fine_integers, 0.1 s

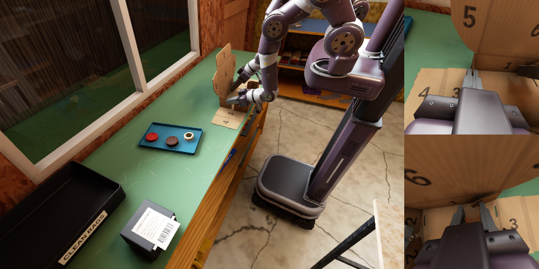R 483 37 55, 57 7 -82, 13 -99 0, 36. L 442 199 55, 88 -2 -48, -2 -100 0, 2. Base. Camera 88 1014 648, 40 -61 -68, -86 -52 -4
48270,3722,5534,-29546,-1861,-9336,3603,44209,19865,5463,26948,-330,15933,215,0,0,0

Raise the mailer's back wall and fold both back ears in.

47073,2229,5736,-29536,-1870,-9340,3602,44233,19789,5209,26999,-417,15906,341,2,-11,-2
